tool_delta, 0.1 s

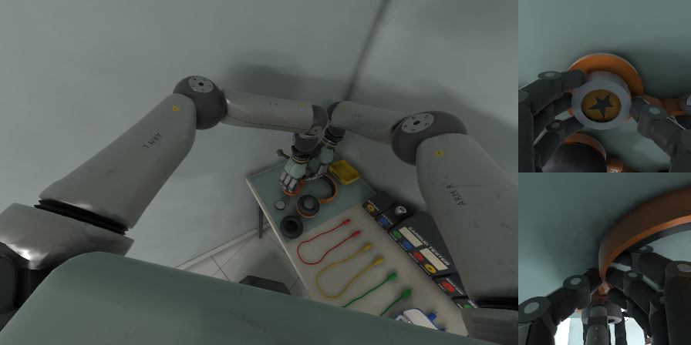R 211 598 449, -35 89 -30, 65 0 -76, 0, tips 0 -10 144, 23 11 143, 0 6 147, -23 8 146. L 138 585 400, -1 100 -1, 75 1 67, 46, tips 0 30 144, 23 -25 146, 0 -34 146, -23 -25 146. Base. Camera 625, 0 79 61, 100 0 0

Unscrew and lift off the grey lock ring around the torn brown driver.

R501500499500501500501t500529481i500487493m500478488r500485492 L501499500500500444485t500463483i500518494m500529492r500518494 B500500500
